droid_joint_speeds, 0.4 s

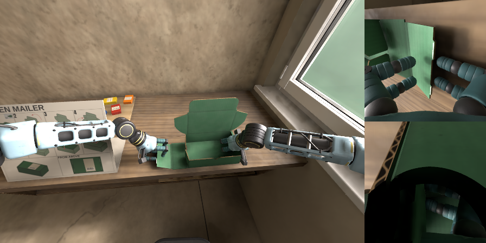R joints 85 61 -109 113 53 -55 -27, 507 -241 3, 44 2 -90, -5 100 0, 4, tips 19 -16 107, 19 4 106, -19 5 107, -19 -15 108. L joints 92 46 -116 103 107 -41 -42, 459 87 15, 3 -50 -86, -6 86 -50, 28, tips 19 23 109, 19 -21 109, -19 -21 109, -19 23 109. Torso joints 648. Base. Head -1 45. Camera 131 0 551, 71 -2 -70, -2 -100 0

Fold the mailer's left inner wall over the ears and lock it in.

[-0.01, -0.01, 0.00, -0.01, -0.01, 0.00, 0.01, 1.00, 0.000, 0.000, 0.000, 0.000, 0.000, 0.000, 0.000, 0.000, 0.000, 0.000, 0.000, 0.000, 0.31, -0.41, -0.08, -0.01, -0.12, -0.19, 0.56, 0.70, 0.000, -0.003, -0.003, 0.000, 0.000, -0.003, 0.000, 0.003, -0.003, 0.000, -0.002, -0.003, 0.005, 0.000, 0.000, 0.002, 0.00, 0.00]
